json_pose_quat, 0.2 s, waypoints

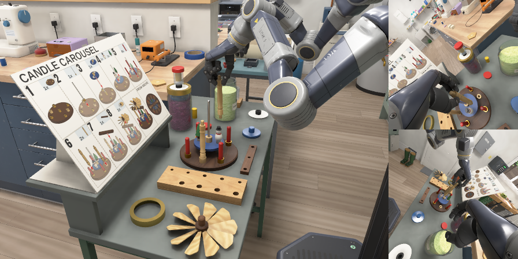R 453 -231 1083, 3 6 -100, 33 94 6, 33, tips 14 23 124, 24 71 125, 7 71 125, -10 40 66, -22 39 59. L 498 1 1050, -1 0 -100, -98 21 1, 9, tips 15 -35 124, 24 -60 125, 6 -59 125, -10 -43 56, -22 -42 51. Base. Camera 350 927 1380, 22 -85 -47, -97 -23 -2
{"right": {"position": [0.453, -0.231, 1.083], "rotation": [0.008, 0.167, 0.985, 0.030], "gripper": 0.033, "thumb": [0.014, 0.023, 0.124], "index": [0.024, 0.071, 0.125], "middle": [0.007, 0.071, 0.125], "ring": [-0.010, 0.040, 0.066], "little": [-0.022, 0.039, 0.059]}, "left": {"position": [0.498, 0.001, 1.050], "rotation": [0.003, 0.627, -0.779, -0.004], "gripper": 0.009, "thumb": [0.015, -0.035, 0.124], "index": [0.024, -0.060, 0.125], "middle": [0.006, -0.059, 0.125], "ring": [-0.010, -0.043, 0.056], "little": [-0.022, -0.042, 0.051]}, "base": [0.000, 0.000, 0.000]}

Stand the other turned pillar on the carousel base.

{"right": {"thumb": [0.015, 0.022, 0.124], "index": [0.024, 0.070, 0.125], "little": [-0.021, 0.039, 0.059]}, "left": {"position": [0.515, -0.026, 1.030], "rotation": [0.002, 0.626, -0.780, 0.000], "gripper": 0.000, "thumb": [0.016, -0.048, 0.120], "index": [0.023, -0.053, 0.123], "middle": [0.006, -0.054, 0.123], "ring": [-0.011, -0.043, 0.056], "little": [-0.021, -0.042, 0.051]}}
